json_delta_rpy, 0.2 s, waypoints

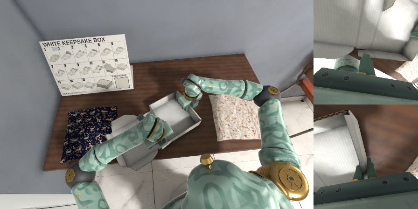R 561 -222 24, 0 0 -100, 7 -100 0, 9. L 450 -12 95, 2 -21 -98, 7 -98 21, 0. Base. Camera 270 90 764, 45 -21 -87, -46 -89 -2

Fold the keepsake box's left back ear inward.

{"right": {"position": {"x": -0.2, "y": -1.1, "z": -9.3}, "rotation": {"roll": 0.0, "pitch": 0.5, "yaw": 0.0}, "grip": 0.06}, "left": {"position": {"x": -19.5, "y": -1.6, "z": -1.5}, "rotation": {"roll": 0.1, "pitch": 0.3, "yaw": -0.1}}, "base": {"forward": -0.1, "left": 0.0, "turn_left": 0.0}}
